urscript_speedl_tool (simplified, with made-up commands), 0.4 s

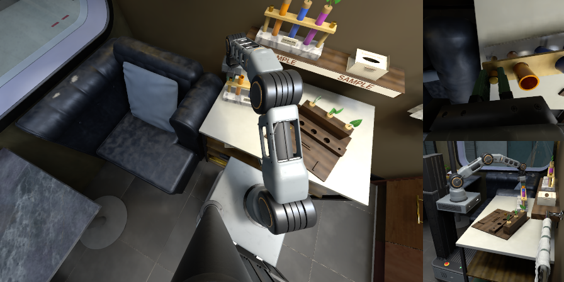R 104 565 585, 4 99 13, 96 0 -27, 18. Base. Camera 701, 0 93 37, 100 0 0

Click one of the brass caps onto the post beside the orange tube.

speedl(in_tool([-0.002, -0.001, 0.011, 0.00, 0.00, 0.00]), a=5)
rq_move(227)
set_base([0.000, 0.000, 0.000])
